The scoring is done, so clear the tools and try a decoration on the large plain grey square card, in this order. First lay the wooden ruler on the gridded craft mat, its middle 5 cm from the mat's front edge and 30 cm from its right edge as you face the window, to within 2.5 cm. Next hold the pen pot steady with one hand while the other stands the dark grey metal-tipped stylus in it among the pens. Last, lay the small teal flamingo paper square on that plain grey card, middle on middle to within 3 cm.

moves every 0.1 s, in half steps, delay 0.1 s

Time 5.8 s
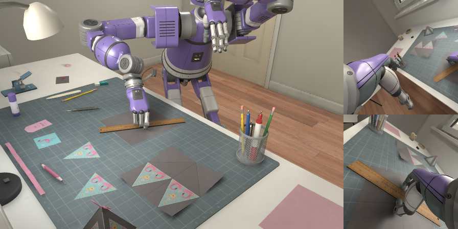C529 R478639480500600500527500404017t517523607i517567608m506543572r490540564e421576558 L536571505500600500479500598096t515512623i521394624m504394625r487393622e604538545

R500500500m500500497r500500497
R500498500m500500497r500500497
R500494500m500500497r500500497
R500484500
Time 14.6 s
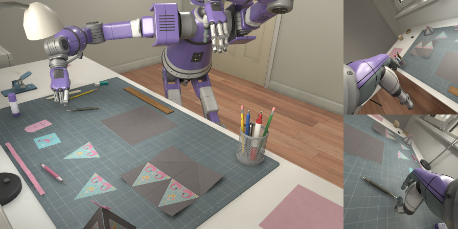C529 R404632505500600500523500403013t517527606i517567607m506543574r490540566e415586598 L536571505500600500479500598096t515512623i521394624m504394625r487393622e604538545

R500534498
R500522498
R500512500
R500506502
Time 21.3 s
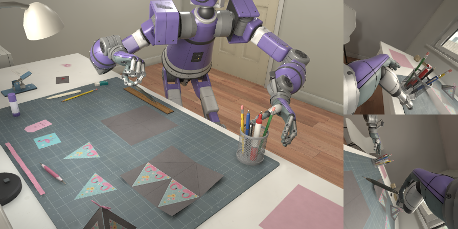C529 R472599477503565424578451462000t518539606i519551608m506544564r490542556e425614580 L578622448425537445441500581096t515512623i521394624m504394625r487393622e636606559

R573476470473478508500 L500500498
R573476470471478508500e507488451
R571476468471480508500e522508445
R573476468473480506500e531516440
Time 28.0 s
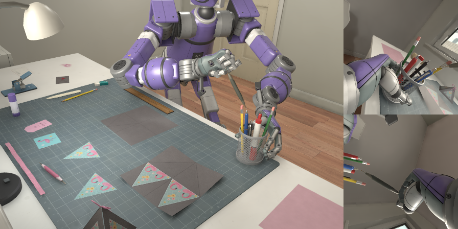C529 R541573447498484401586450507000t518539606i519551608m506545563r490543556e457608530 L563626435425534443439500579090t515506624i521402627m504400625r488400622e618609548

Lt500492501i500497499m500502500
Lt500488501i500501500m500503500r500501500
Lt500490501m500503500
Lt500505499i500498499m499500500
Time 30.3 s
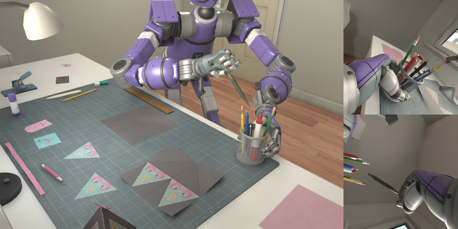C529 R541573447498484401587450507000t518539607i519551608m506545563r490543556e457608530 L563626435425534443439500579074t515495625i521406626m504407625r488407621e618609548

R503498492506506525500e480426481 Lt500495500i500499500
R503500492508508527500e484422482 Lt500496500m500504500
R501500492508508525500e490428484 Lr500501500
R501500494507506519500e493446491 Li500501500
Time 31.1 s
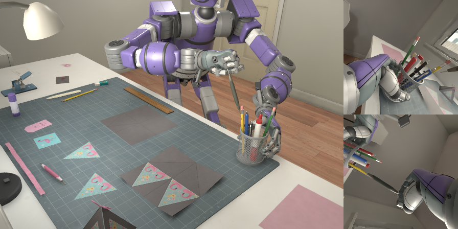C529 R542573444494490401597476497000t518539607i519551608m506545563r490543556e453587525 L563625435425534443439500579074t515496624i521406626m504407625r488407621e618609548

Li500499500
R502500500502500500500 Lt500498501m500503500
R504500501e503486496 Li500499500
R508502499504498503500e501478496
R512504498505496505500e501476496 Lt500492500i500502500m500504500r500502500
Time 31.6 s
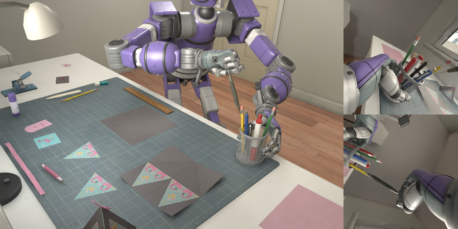C529 R542573444494491401597476497000t518539607i519551608m506545563r490543556e453586524 L563625435425534443439500579076t515497625i521405626m504407625r488407621e618609548

R517508494507494507500e507472493 Lt500488500i500505501m500505500
R517512492507494507500e507466493 Lt500487500i500505501r500502500
R516514490507496507500e511462492 Lm500506500r500503500
R514514488507496505500e513462492
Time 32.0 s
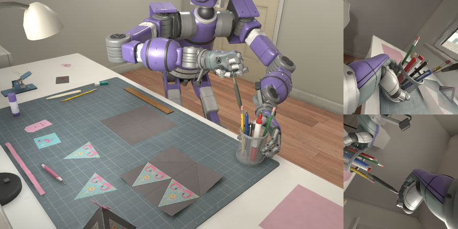C529 R546575443498495400598480499000t518539607i519551608m506545563r490543556e455580523 L563625435425534443439500579074t515495625i521407626m504407625r488407621e618609548

R512514488507496505500e509464495
R509510493505498505500e507476497
R505506495504500503500e507486497
Rt500505498i502493494e500494500
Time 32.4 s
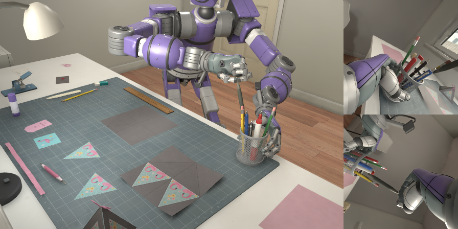C529 R548578441501499400599484501000t518539607i519551608m506545563r490543556e457573522 L563625435425534443439500579073t515495625i521407626m504407625r487408621e618609548

hold
hold
hold
R502506500
R502512500e504494499
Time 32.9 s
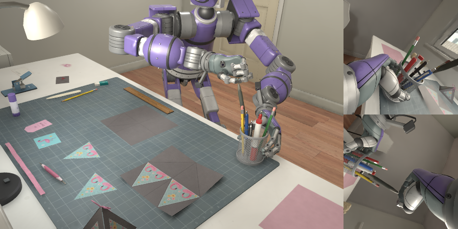C529 R549578441501500400599485501000t518539607i519551608m506545563r490543556e457572522 L563625435425534443439500579073t515495625i521407626m504407625r487408621e618609548

R504518499e504492499
R507522497e507496497
R507530495e509504495
R507530495e509510495
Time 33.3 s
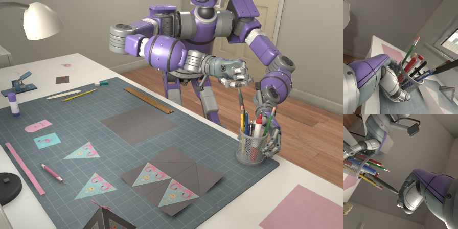C529 R549581440501500400599485501000t518539607i519551608m506545563r490543556e459572521 L563625435425534443439500579073t515495625i521407626m504407625r487408621e618609548

R507532497e507514497
R507534497
R507534495
R507532495
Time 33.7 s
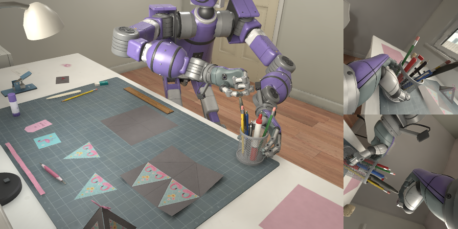C529 R551589439501500400599485501000t518539607i519551608m506545563r490543556e461575520 L563625435425534443439500579073t515495625i521407626m504407625r487408621e618609548

R508530497
R507528497
R505522497
R504514499
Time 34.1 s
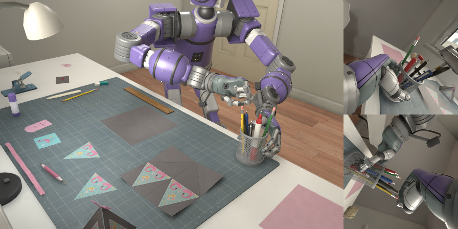C529 R552596439501500400599485501000t518539607i519551608m506545563r490543556e463579519 L563625435425534443439500579073t515495625i521407626m504407625r487408621e618609548

hold
hold
hold
Rt500502499i501496497
Rt499500500i500499500
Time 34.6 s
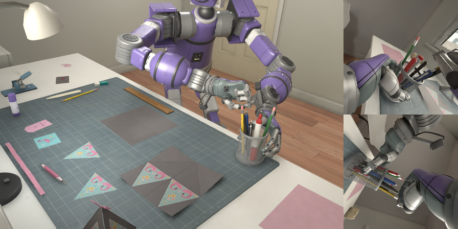C529 R553597438501500400599485501000t518539607i519551608m506545563r490543556e464580519 L563625435425534443439500579073t515495625i521407626m504407625r487408621e618609548

Rt500499500i500501500
Rt500498500i500502500
Rt500497500i499503500
Rt500494500i499508500m500499503r500499503
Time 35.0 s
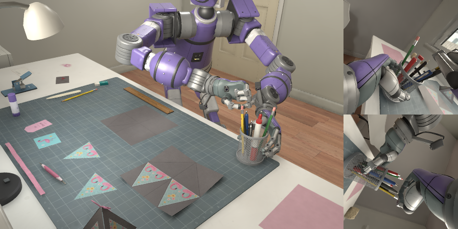C529 R553597438501500400599485501000t518538607i519552608m506545563r490543556e464580519 L563625435425534443439500579073t515495625i521407626m504407625r487408621e618609548

Rt500496500m500499506r500498506
Rt500499500m500499504r500497507
Rm500499507r500499505
Rm500500506r500500504
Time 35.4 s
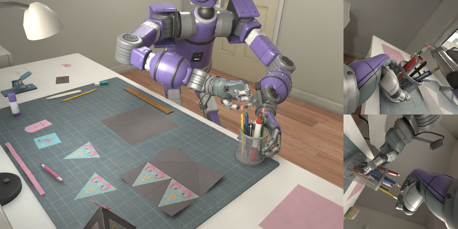C529 R553597438501500400599485501003t518533607i518559608m506544567r490541562e464580519 L563625435425534443439500579073t515495625i521407626m504407625r487408621e618609548

R497500504m500500505
R497498510
R493496519
R489492533
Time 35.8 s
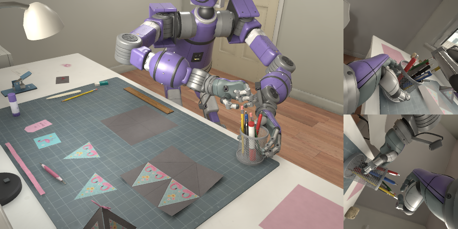C529 R552597439501500400599485501003t518534607i518560608m506543573r490541566e463580519 L563625435425534443439500579073t515495625i521407626m504407625r487408621e618609548

R484490542
R484490544
R484490544
R486490542
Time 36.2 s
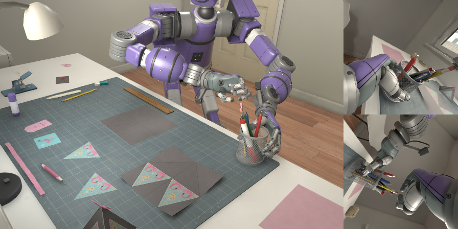C529 R549595448501500400599485501003t518534607i518560608m506543574r490541566e457578522 L563625435425534443439500579073t515495625i521407626m504407625r487408621e618609548

R487490536 Lt500494500i500501500m500503500r500502500
R490494525 Lt501500500i500501500m500501500r500501500
R496498514 Lt500501500i500499500m500499500r500499500
R499500504 Lt500501500i500498500m500498500r500498500
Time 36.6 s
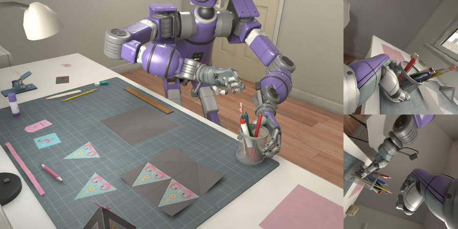C529 R546593455501500400599485501003t518534607i518560608m506543574r490541566e452577524 L563625435425534443439500579075t515496625i521407626m504407625r487408621e618609548

L504500503t500501500i500497500m500497500r500497500
L513498508t500502500i500497500m500497500r500497500
L528494518t500510500i500492499m500492500r500491500
L542492530t500513499i500492499m500490500r500488500e551494525
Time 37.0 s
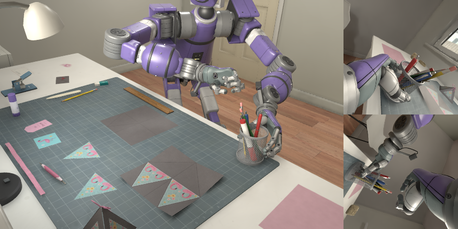C529 R546593456501500400599485501003t518534607i518560608m506543574r490541566e452577524 L564625435425534443439500579079t515498625i521404626m504405625r487405621e619609549

L551490538m500492500r500491500e560490533
L553490538t500505499
L544492531i500498499
L531494523
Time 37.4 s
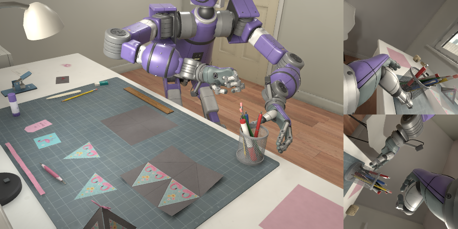C529 R546593456501500400599485501003t518534607i518560608m506543574r490541566e452577524 L574623443426534443439500579096t515511623i521397625m504394626r487393621e630608556

L516496512
L505498505
hold
hold
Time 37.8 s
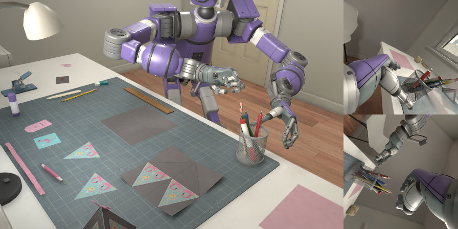C529 R546593456501500400599485501003t518534607i518560608m506543574r490541566e452577524 L579623446426534443439500579096t515512623i521398625m504394626r487393621e635607559

R503500494499502496500t499494501i499506500 L500500500
R506502487496506487500t499493500i499507500
R514506476495512479500
R519508466492518471500
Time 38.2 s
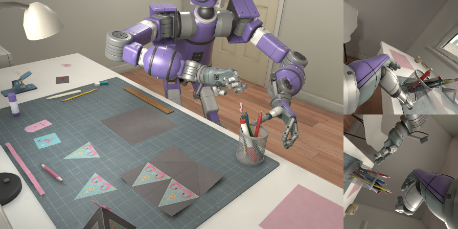C529 R547594454497499400598478498011t517528607i518566608m506543574r490541566e454579524 L579622446425534443439500579096t515512623i521398625m504394626r487393621e635607559

R522506463490520468500
R520508462490518470500
R515510466493514477500
R510512471496508485500
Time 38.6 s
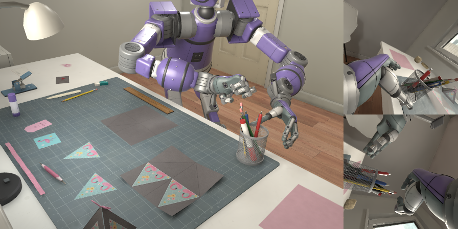C529 R551595447485495401591459488013t517527607i517567608m506543574r490541566e465588519 L579622446425534443439500579096t515512623i521398625m504394626r487393621e635607559

R505510477
R505512480500502500500
R503512480e513498496
R503510482
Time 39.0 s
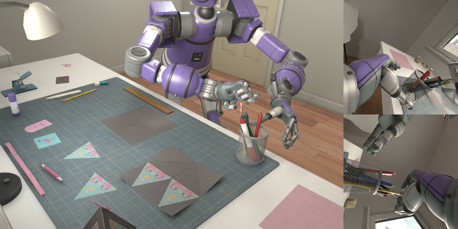C529 R552598441480495402587453485013t517527607i517567608m506543574r490541566e471592518 L579622446425534443439500579096t515512623i521398625m504394626r487393621e635607559

R502506486
R500506488
R499504490
R501502494
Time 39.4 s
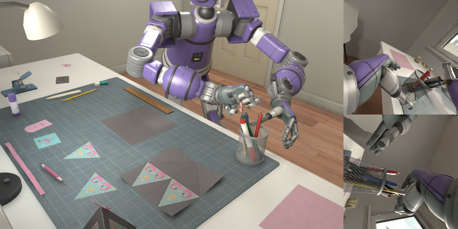C529 R552599438480495402587454485013t517527607i517567608m506543574r490541566e473592518 L579622446425534443439500579096t515512623i521398625m504394626r487393621e635607559

hold
hold
R500500500
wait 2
Rt501497504i499504506
Rt501488513i498516514
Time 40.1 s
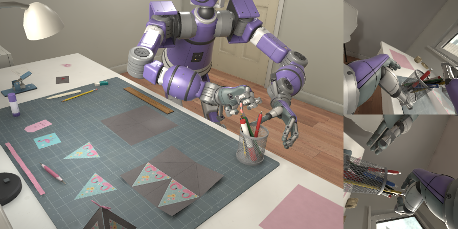C529 R553600437480495402587454485013t517527607i517567608m506543574r490541566e474592517 L579622446425534443439500579096t515512623i521398625m504394626r487393621e635607559

Rt501475517i498529515
Rt498469511i499531507
Rt499474503
Rt497486499i500508499
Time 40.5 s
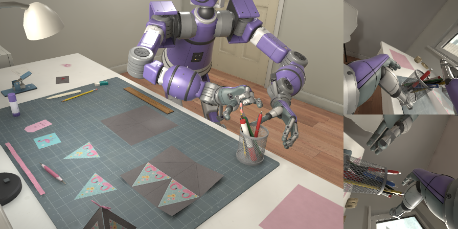C529 R553600437480495402587454485060t517497624i515601624m506543574r490541566e474592517 L579622446425534443439500579096t515512623i521398625m504394626r487393621e635607559

hold
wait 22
Rt500507502i500492502
R500500502502500498500t500512502i500487502
R501502504t500515501i500485501
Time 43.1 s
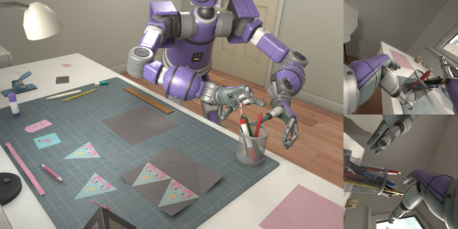C529 R553600437480495402587454485069t515489623i515603624m506543574r490541566e474592517 L579622446425534443439500579096t515512623i521398625m504394626r487393621e635607559

R501502504504500501500i500489500
R501502504506500501500t500508499i500490499
R499500504504502499500t500510500i500489500
R499500504504502499500t500512500i500490500
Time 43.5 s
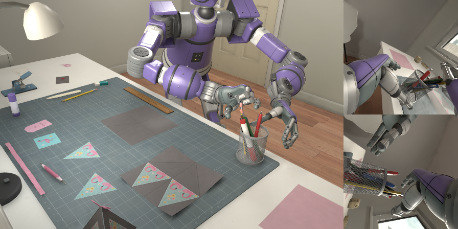C529 R553600438480497402587454484046t515504625i515587626m506543574r490541566e473592517 L579622446425534443439500579096t515512623i521398625m504394626r487393621e635607559

R501500504t500510500i500495500
Rt500500499i500497500
Rt501504499i501492499m500500499r500500499
Rt500502500i500496500m500500501r500500501
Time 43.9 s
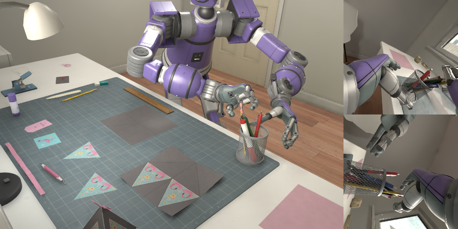C529 R553600439479500402587454482028t515517625i515576625m506543574r490541566e473592518 L579622446425534443439500579096t515512623i521398625m504394626r487393621e635607559

Rt500508500i500496500m500500501r500500501
Rt500511500i500497500
Ri500496500
Rt500503500i500496500
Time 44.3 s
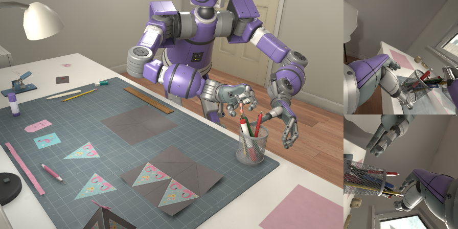C529 R553600439479500402587454482021t515521624i515571625m506543574r490541566e473592517 L579622446425534443439500579096t515512623i521398625m504394626r487393621e635607559

Rt500502500i500496500
Rt500501500i500499500
Rt500506499i500495499m500500498r500500498
Rt500499500i499500500m499500500r500499500
Rt500503499i500496499m500500499r500500499
Rt500499501i500500501m500500501r500500501
Rt500502500i500498500r500501500
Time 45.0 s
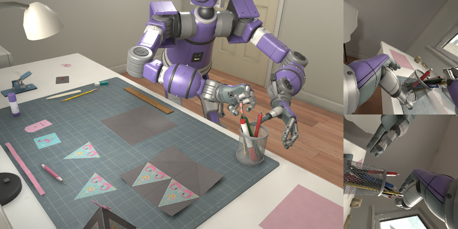C529 R553600439479500402587454482008t515530623i515563625m506543573r490540565e473592517 L579622446425534443439500579096t515512623i521398625m504394626r487393621e635607559

Rt500506499i501494499m500500498r500500498
Rt500499500i500501500m500500501r500499500
Rm500500501r500499501
Rt500499501i500500501
Rt500503500i500496500
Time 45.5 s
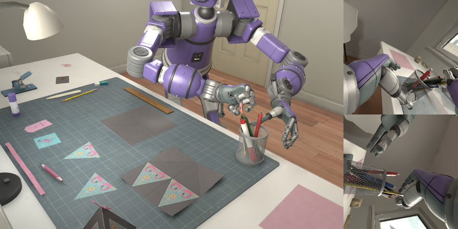C529 R553600439479500402587454482007t515531624i516563625m506543574r490540566e473592517 L579622446425534443439500579096t515512623i521398625m504394626r487393621e635607559

Rt500504500i500495500
Rt499504500i500495500
Rt500503500i501495500
Rt500503500i501495500
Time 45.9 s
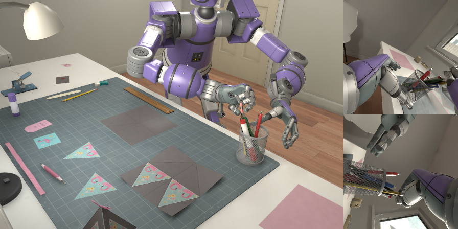C529 R553600439479500402587454482001t515534624i516558626m506543574r490540566e473592517 L579622446425534443439500579096t515512623i521398625m504394626r487393621e635607559

Rt500504500i501495500
Rt500501500i500498499
Rt501505498i501494497m500500498r500501498
Rt501506498i501493497m500500497r500500497
